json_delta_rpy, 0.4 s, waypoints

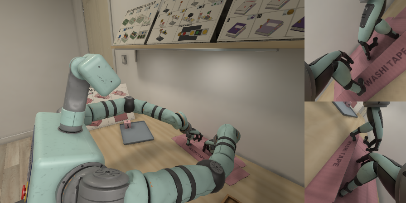R 703 -66 769, 1 -1 -100, 29 96 0, 61, tips 13 -11 103, 13 89 104, 5 36 63. L 695 26 793, 8 0 -100, -99 8 -8, 33, tips 13 -8 91, 13 -70 91, 5 -36 62. Base. Camera 74 -505 1314, 51 79 -32, 84 -55 -2

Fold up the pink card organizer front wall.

{"right": {"position": {"x": -2.2, "y": -0.4, "z": -16.1}, "rotation": {"roll": -1.0, "pitch": 0.8, "yaw": 0.3}, "grip": 0.57, "thumb": {"thumb_x": 2.9, "thumb_y": 9.0, "thumb_z": 2.0}, "index": {"index_x": 3.5, "index_y": -6.0, "index_z": 0.9}, "middle": {"middle_x": 0.0, "middle_y": 0.0, "middle_z": -0.1}}, "left": {"position": {"x": 16.4, "y": -1.5, "z": -17.2}, "rotation": {"roll": -0.1, "pitch": -0.2, "yaw": 0.0}, "grip": 0.39, "thumb": {"thumb_x": -0.8, "thumb_y": -1.9, "thumb_z": -0.9}, "index": {"index_x": 0.0, "index_y": -0.1, "index_z": 0.0}, "middle": {"middle_x": 0.0, "middle_y": -0.1, "middle_z": 0.5}}, "base": {"forward": 0.1, "left": 0.0, "turn_left": 0.0}}
